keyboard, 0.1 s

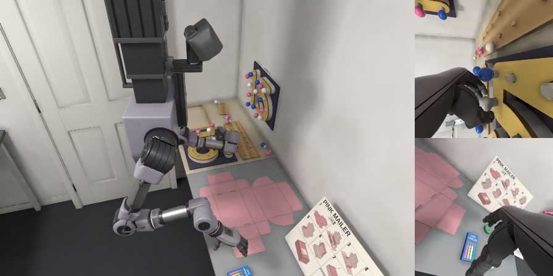R 75 1118 653, 0 99 -11, 100 0 6, 96, tips 15 -12 123, 26 105 124, 5 106 125, -16 106 122, -40 102 103. L 30 1208 1475, -73 65 23, -26 4 -96, 37, tips 15 -21 124, 23 -73 125, 5 -73 125, -11 -41 61, -27 -38 55. Base. Camera 2082, -1 63 78, 100 2 0

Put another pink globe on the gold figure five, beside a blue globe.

L> d4 r10 q1 l1 z2 middle 0 -1 0 ring 0 1 1
